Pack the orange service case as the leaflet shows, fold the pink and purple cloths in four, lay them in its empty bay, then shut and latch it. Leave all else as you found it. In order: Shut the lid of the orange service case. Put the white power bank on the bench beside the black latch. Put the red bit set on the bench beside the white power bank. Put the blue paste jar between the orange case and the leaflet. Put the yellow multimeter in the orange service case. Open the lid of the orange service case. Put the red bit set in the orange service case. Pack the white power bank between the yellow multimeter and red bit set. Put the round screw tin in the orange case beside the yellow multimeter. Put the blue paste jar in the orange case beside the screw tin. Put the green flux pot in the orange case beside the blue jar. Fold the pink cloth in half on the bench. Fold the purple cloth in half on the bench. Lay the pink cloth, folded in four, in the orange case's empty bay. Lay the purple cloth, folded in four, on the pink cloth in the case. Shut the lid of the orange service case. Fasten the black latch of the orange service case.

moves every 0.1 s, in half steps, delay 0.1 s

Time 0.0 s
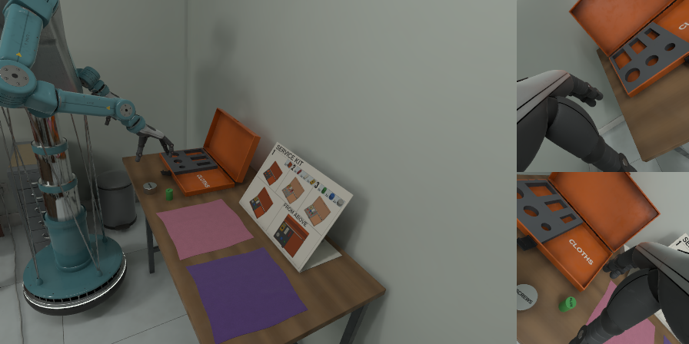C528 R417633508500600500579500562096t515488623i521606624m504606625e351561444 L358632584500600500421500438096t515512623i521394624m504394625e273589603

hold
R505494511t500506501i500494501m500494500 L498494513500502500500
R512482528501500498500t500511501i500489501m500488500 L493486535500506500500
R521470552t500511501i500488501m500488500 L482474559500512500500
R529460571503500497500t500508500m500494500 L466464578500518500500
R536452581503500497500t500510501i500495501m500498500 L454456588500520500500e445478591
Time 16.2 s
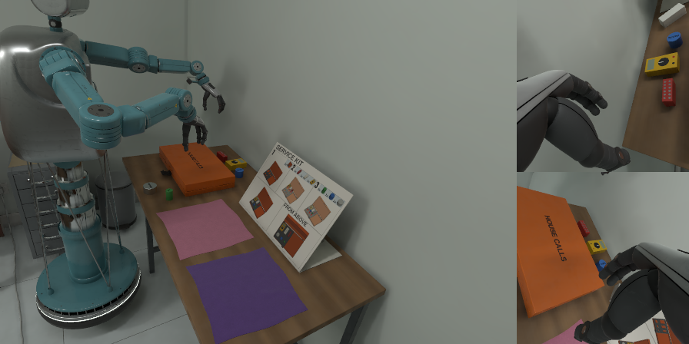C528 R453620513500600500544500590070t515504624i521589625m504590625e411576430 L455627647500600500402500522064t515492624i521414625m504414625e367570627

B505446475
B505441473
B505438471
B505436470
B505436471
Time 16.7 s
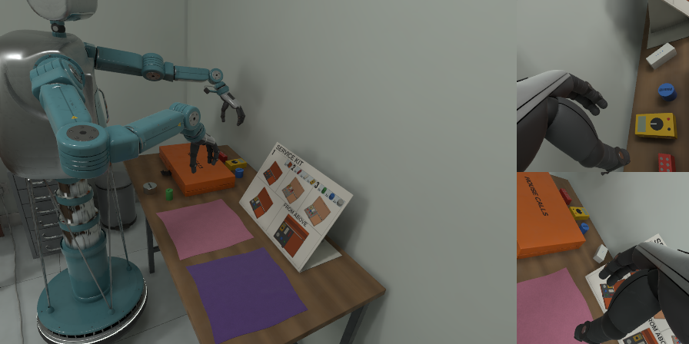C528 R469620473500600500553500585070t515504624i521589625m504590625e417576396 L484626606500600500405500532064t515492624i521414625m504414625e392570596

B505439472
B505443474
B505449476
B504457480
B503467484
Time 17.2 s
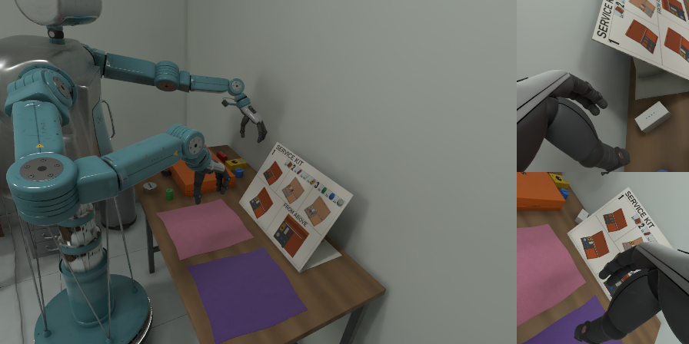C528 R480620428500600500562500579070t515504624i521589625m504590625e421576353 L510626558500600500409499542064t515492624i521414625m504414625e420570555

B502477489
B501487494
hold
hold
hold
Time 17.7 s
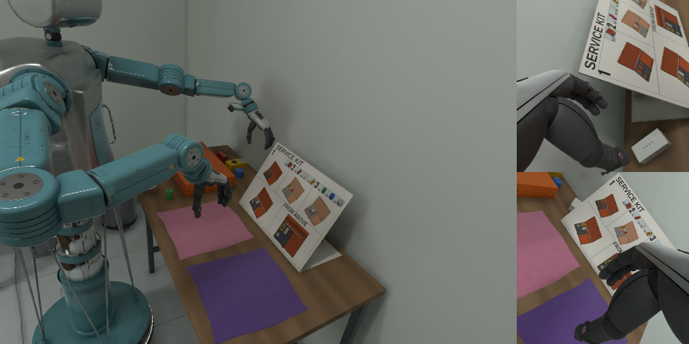C528 R481620419500600500564500577070t515504624i521589625m504590625e421576345 L514626549500600500410500544064t515492624i521414625m504414625e425570547

hold
hold
hold
hold
hold
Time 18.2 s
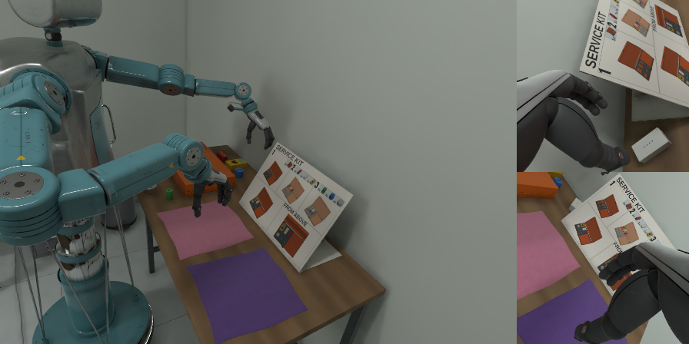C528 R481620420500600500564500577070t515504624i521589625m504590625e421576346 L514626549500600500410500544064t515492624i521414625m504414625e424570548

R500508500e500508500 L500508500e499512504
R500520500e502520499 L500522500e497536511
R500534500e502532499 L500536500e497560518
R502546499e502538499 L502546501e498566515
R502552499e504540499 L502552499e499568511
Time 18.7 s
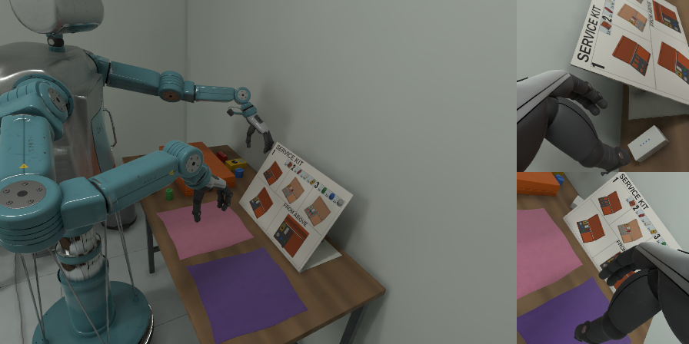C528 R481626420500600500564500577070t515504624i521589625m504590625e421580346 L514632549500600500410500544064t515492624i521414625m504414625e424577550

R500544500e504534499 L500546500e499566513
R500538500e504530499 L500538500e499562513
R500536500e504530499 L500536500e499558513
R500534500e504528499 L500536500e499556513
R500536500e503528497 L500538500e501556510
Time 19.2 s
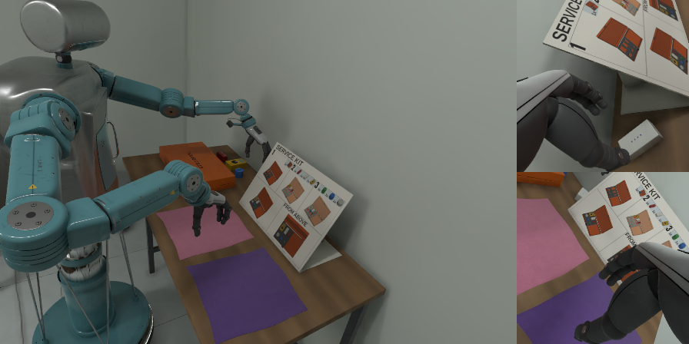C528 R481637420500600500564500577070t515504624i521589625m504590625e421589345 L514644549500600500410500544064t515492624i521414625m504414625e423594553

R500536500e506528498 L500536500e501556510
R500538500e506528498 L500536500e503556510
R500538500e505526496 L500538500e502558508
R500538500e505524496 L499538498e502558508
R500536500e505522496 L500536500e502556508
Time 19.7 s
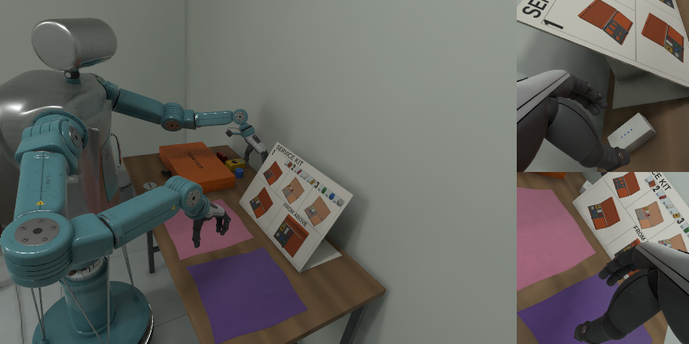C528 R481647420500600500564500577070t515504624i521589625m504590625e422597345 L514654549500600500410500544064t515492624i521414625m504414625e423610556

R499534498e505520496 L500534500e502556508
R498526501e505514496 L498526501e503556510
R498514501e503506497 Le502540508
R500502500
hold
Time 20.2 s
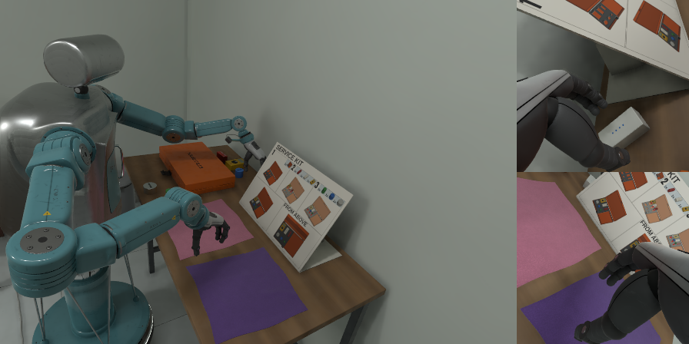C528 R481654420500600500564500577070t515504624i521589625m504590625e423601344 L514660550500600500410500544064t515492624i521414625m504414625e424624558

hold
hold
L502502501
L516502504
L529500508
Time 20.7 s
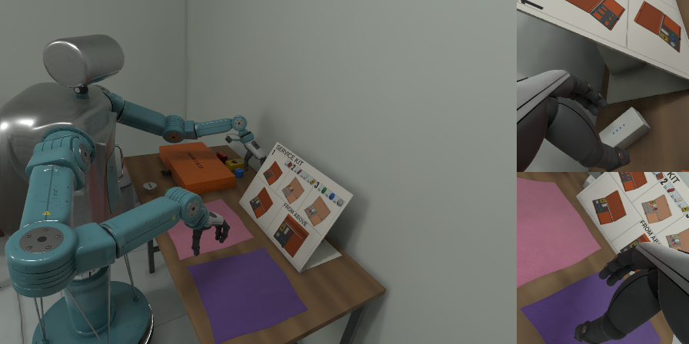C528 R481654420500600500564500577070t515504624i521589625m504590625e423601344 L514660550500600500410500544064t515492624i521414625m504414625e424624558

L534502511
L532502510
hold
hold
L501502502
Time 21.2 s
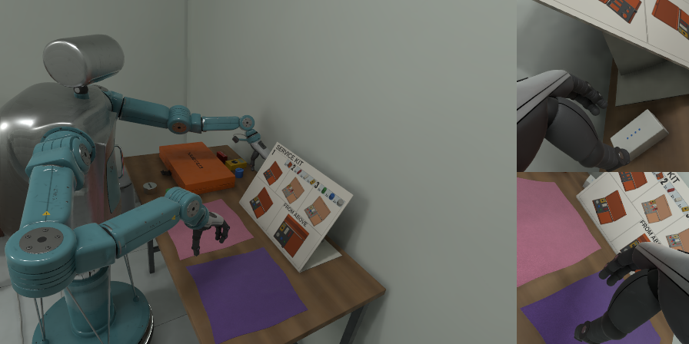C528 R481654420500600500564500577070t515504624i521589625m504590625e423601344 L521660551500600500410500544064t515492624i521414625m504414625e431611552

hold
hold
L496520495t500497500i500502500m500503500
L495540489500502500500t500496500m500501500
L495556489t500487500i500508500m500504500
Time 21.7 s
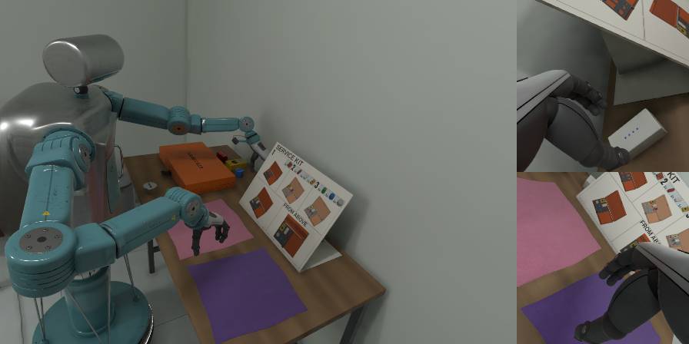C528 R481654420500600500564500577070t515504624i521589625m504590625e423601344 L521663551500600500410500544061t515491624i521415625m504415625e431612552

L495558489t500497500i500502500m500501500
L496552493t500502500
L499540498e513474480
L500522500e514468484
hold
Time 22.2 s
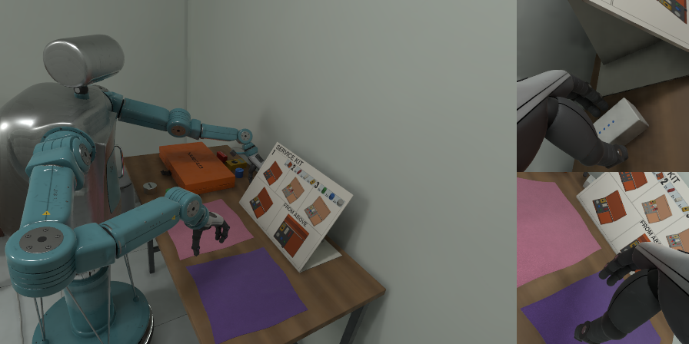C528 R481654420500600500564500577070t515504624i521589625m504590625e423601344 L520675549500600500410500544057t515488624i521417625m504417625e432613548

Lt500501500
hold
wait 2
Lt500495500i500505500m500505500
hold
Li500505500m500505500
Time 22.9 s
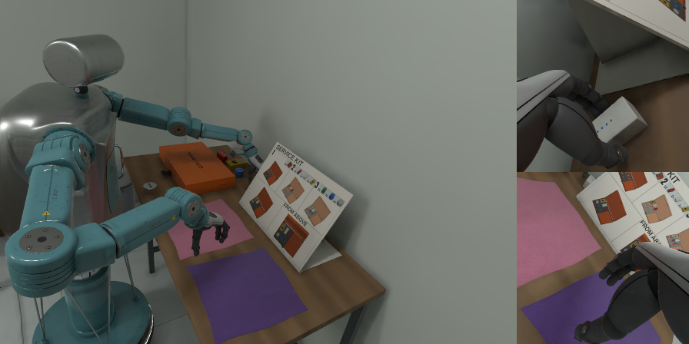C528 R481654420500600500564500577070t515504624i521589625m504590625e423601344 L520676549500600500410500545051t515486624i521421626m504420625e432611547

Lt500496500i500505500m500505500
Lt500496500i500505500m500505500
Lt500496500i500505500m500505500
Lt500496500i500505500m500505500
Lt500496500i500506500m500505500
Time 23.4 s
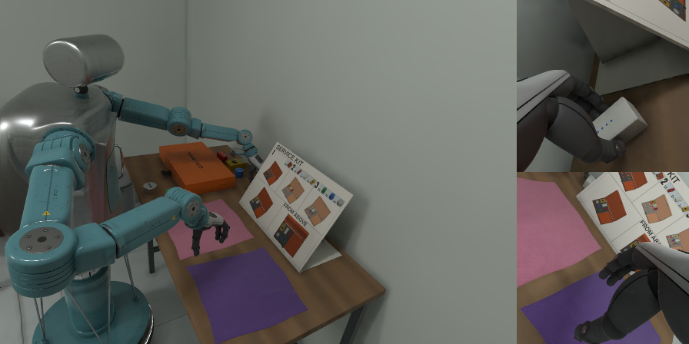C528 R481654420500600500564500577070t515504624i521589625m504590625e423601344 L520676549500600500410500544040t515481624i521427626m504427625e432611547

Lt500501500i500501500m500505500
Lt501489498i500507498m500503499
Lt502476494i499514496m500506497
Lt503466489i499520494m500509496
L502486499e493518510
L502464499t503467490i500521494m500511497e483534521
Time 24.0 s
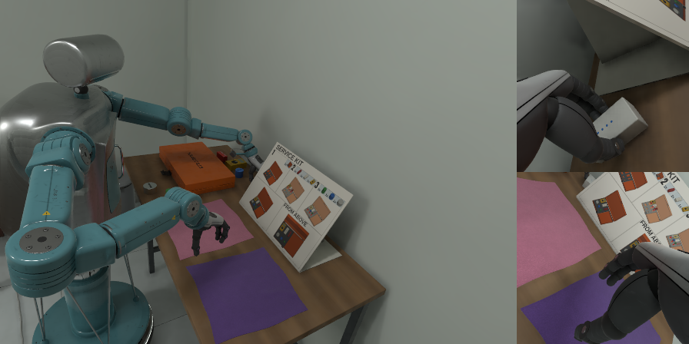C528 R481654420500600500564500577070t515504624i521589625m504590625e423601344 L520676549499600500410500544034t516479624i521430625m504430625e432611547

L498436501i500522493
L494408502500502500500
L478410504500504500500
L450436508500506500500
L426464511500510500500
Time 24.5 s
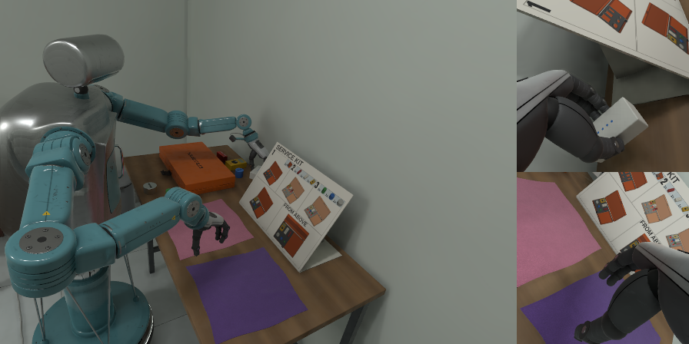C528 R481654420500600500564500577070t515504624i521589625m504590625e423601344 L515656550500600501411500547034t516479624i522430625m504429625e425621558

L408482514498512501500
L396494515498514501500
L390500515498516501500
L390500515500516500500
L392500516501514502500
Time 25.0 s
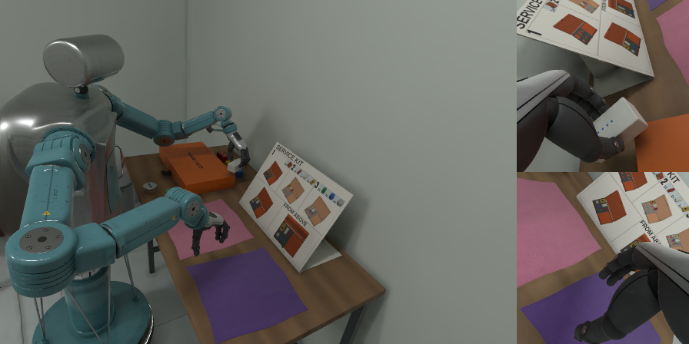C528 R481654420500600500564500577070t515504624i521589625m504590625e423601344 L491654554501600500417500556034t516479624i522430625m504429625e410634569

L392500516499514502500
L392500516499516502500
L391500519498516501500
L391500519498516501500
L392500516498514501500
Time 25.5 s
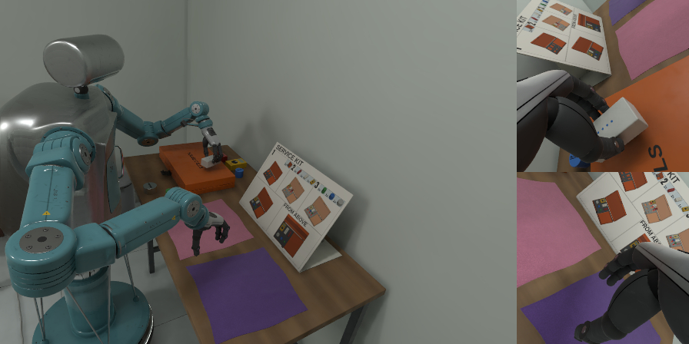C528 R481654420500600500564500577070t515504624i521589625m504590625e423601344 L462654558501600501425500566034t516479624i522430625m504429625e388642580

L392500516499514502500
L392500516499516502500e407502516
L393500518500516500500e405500508
L393500518500514500500e403498503
L393500518499514502500e400492499
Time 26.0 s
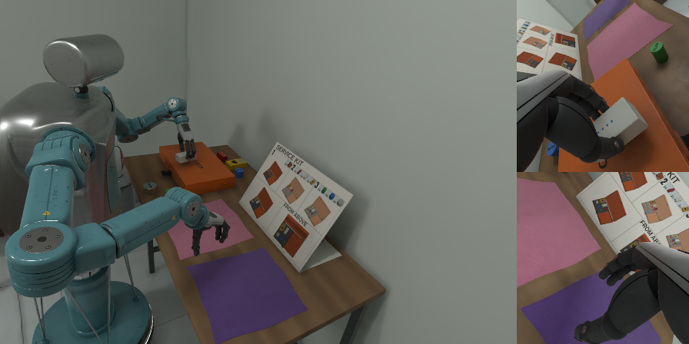C528 R481654420500600500564500577070t515504624i521589625m504590625e423601344 L433654563501600501435500576034t516479624i522430625m504429625e362643585

L392500516499514502500e395480497
L392500516498514501500e390472492
L393502518500514500500e395474480
L395508517500514500500e398470471
L407522516498514501500e405470465
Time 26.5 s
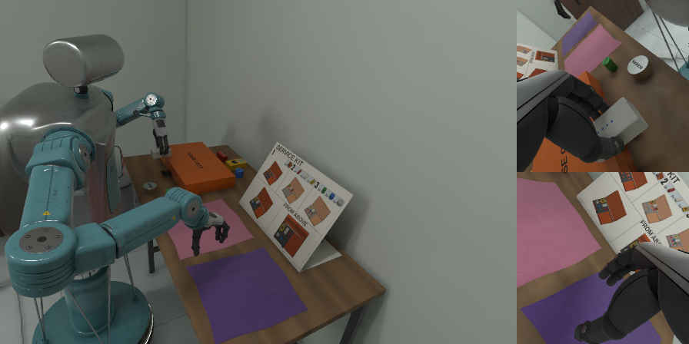C528 R481654420500600500564500577070t515504624i521589625m504590625e423601344 L404654567500600501445500583034t516479624i522430625m504429625e334639582

L439554511e432488459
L473580508
L492582502
R500500500 L498566501
L500546500
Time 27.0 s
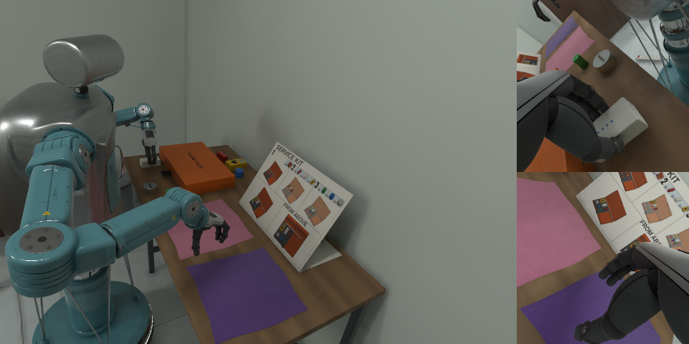C528 R481654420500600500564500577070t515504624i521589625m504590625e423601344 L393671569500600500449500586034t516479624i522430625m504429625e318638572

L500528500
L500514500
L500504500500502500500
hold
hold
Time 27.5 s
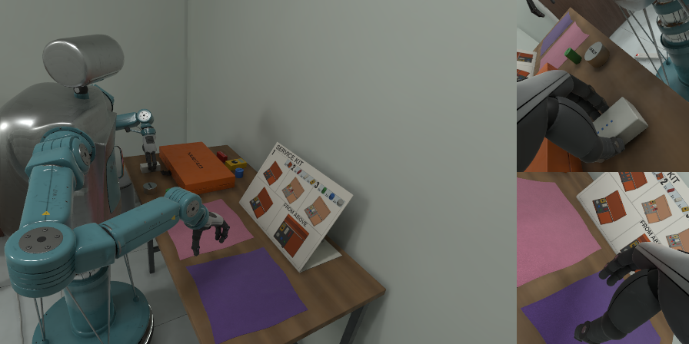C528 R481654420500600500564500577070t515504624i521589625m504590625e423600344 L393676569500600500449500586034t516479624i522430625m504430625e318639570

Lt501477494i499515496m501508497
Lt500493499i500505499m500502499
Lt500501500i500499500m500499500
Lt500501500i500499500m500499500
Lt500501500i500498500m500498500
Lt500502500i500498500m500498500
Lt500505500i500494500m500494500
Lt500508500i500492500m500492500
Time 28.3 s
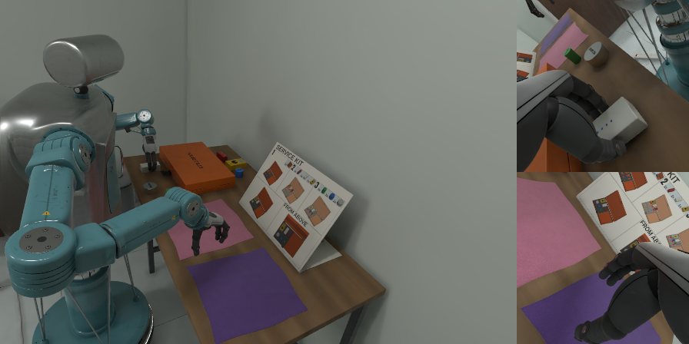C528 R481654420500600500564500577070t515504624i521589625m504590625e423601344 L393676569500600500450500586041t516482625i522427626m504426625e318639570

Lt500505500
hold
hold
Li499500500
L500494500
L500472500
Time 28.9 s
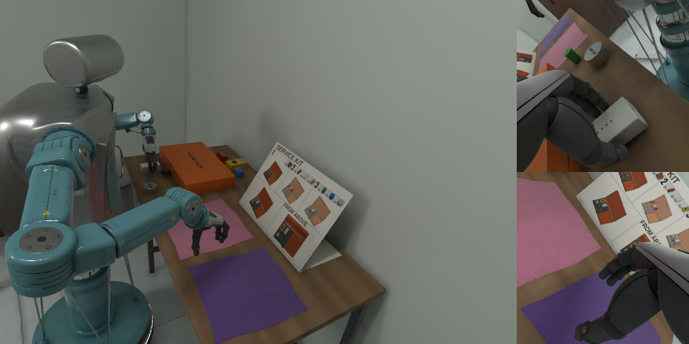C528 R481654420500600500564500577070t515504624i521589625m504590625e423600344 L393676569500600500450500586054t516488625i521419625m504419625e318639570

L505448503502498499500
L517430510500490500500
L531426520500480500500
L546448531500470500500
L556476536500464500500
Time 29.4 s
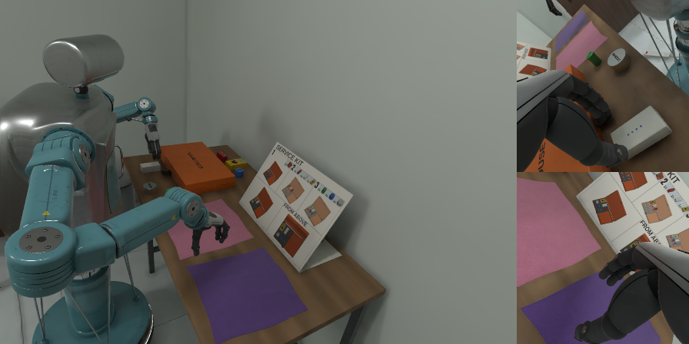C528 R481654420500600500564500577070t515504624i521589625m504590625e423600344 L399660573500600500438500579054t516488625i521419625m504419625e323636578

L558494537500462500500
L558500537500462500500
L561500539500462500500
L561500539500462500500
L559502539499462498500
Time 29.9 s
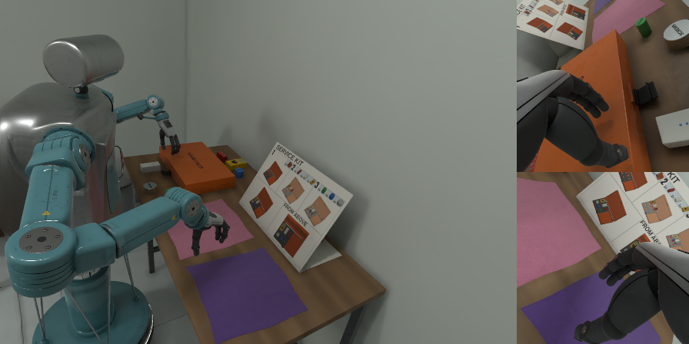C528 R481654420500600500564500577070t515504624i521589625m504590625e423601344 L415659583499600500415499552054t516488625i521419625m504419625e331634585

L558502537501462498500
L558500537502462499500
L561500539502462499500
L561500539499462498500
L558500537499462498500
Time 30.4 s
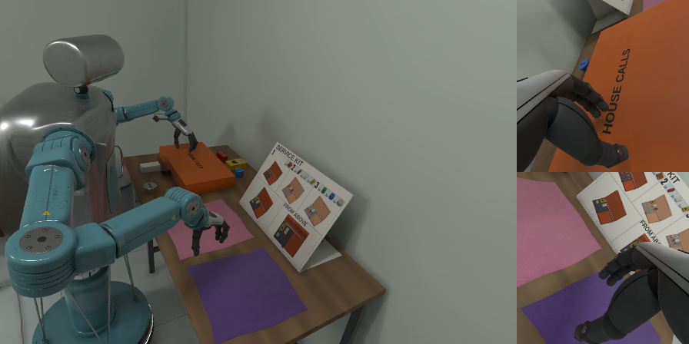C528 R481654420500600500564500577070t515504624i521589625m504590625e423601344 L430660592499600500403499523054t516488625i521419625m504419625e339632589

L558500537502462499500e545500512
L558500537502462499500
L560500537499462498500
L560502537499462498500
L558502537502462499500
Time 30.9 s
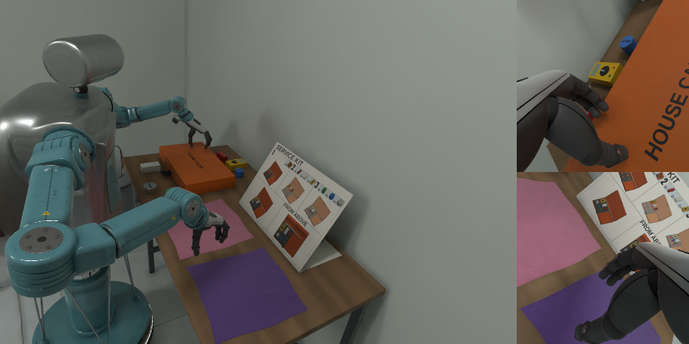C528 R481654420500600500564500577070t515504624i521589625m504590625e423601344 L445659603500600499401500488054t516488625i521419625m504419625e352631593

L558500537502462499500
L561500539500462500500
L560502537500462500500
L558502537502462499500
L556500536501464498500
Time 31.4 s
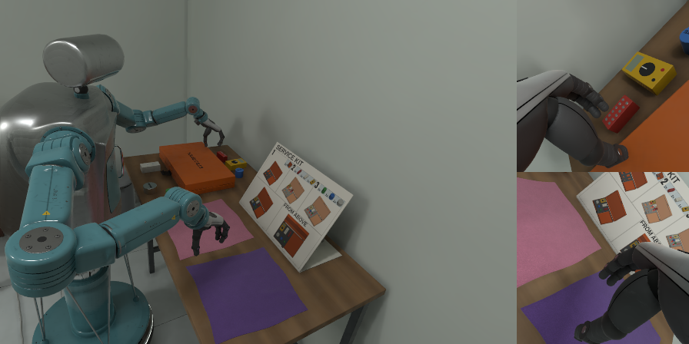C528 R481654420500600500564500577070t515504624i521589625m504590625e423601344 L463660614499600500413499451054t516488625i521419625m504419625e374634591

L546500529502472499500
L533500520502480499500
L515500510
L505502503500496500500
L500500500
